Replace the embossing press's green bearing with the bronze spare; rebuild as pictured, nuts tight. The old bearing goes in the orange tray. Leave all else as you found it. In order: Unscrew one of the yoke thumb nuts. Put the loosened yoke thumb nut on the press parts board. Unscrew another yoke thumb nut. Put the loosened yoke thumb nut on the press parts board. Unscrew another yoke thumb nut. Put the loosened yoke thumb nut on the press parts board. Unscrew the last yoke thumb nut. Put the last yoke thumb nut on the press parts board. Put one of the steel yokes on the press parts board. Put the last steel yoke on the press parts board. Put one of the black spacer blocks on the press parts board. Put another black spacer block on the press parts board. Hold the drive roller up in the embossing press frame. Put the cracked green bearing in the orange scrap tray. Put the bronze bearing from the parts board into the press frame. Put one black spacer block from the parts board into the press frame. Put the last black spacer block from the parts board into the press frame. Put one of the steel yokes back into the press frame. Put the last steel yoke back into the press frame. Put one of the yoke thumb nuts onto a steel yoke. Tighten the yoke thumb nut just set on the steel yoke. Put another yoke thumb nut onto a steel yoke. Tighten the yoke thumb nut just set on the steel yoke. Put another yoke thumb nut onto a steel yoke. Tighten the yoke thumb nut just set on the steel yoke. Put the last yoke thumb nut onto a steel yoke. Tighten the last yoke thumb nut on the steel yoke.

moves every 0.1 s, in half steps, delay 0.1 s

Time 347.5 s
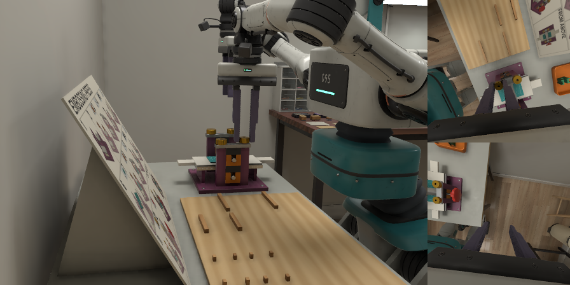C512 R512533584500600500480500598060e551491642 L519550495500600499400500509023e541485424

L499500502501616498500
L499500502500618500500e487528500
L499500502500618500500
L499500502500618500500
L500500500500618500500e491522501
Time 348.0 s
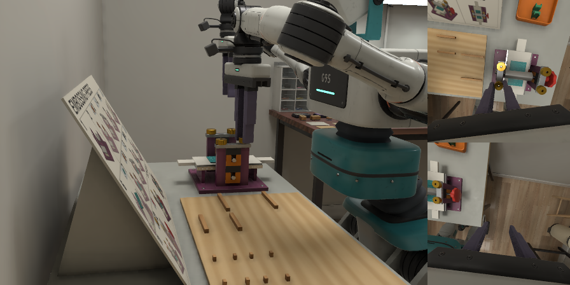C512 R512533584500600500480500598060e551491642 L519550495500600500465500594023e538493423

L500500500500616500500
L500500500500616500500
L500500500500610500510
L500500500500568500507
L500500500500522500500
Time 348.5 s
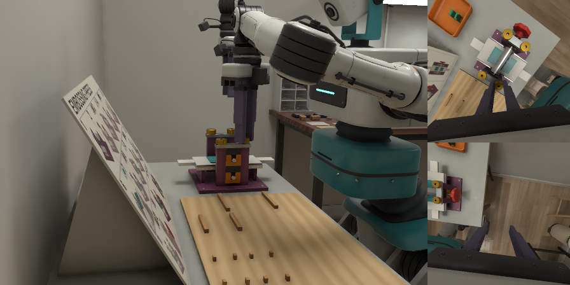C512 R512533584500600500480500598060e551491642 L519550495500600500568500573023e535500424

hold
hold
hold
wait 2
L500500500500450500500e505486497
L500500500500400500500
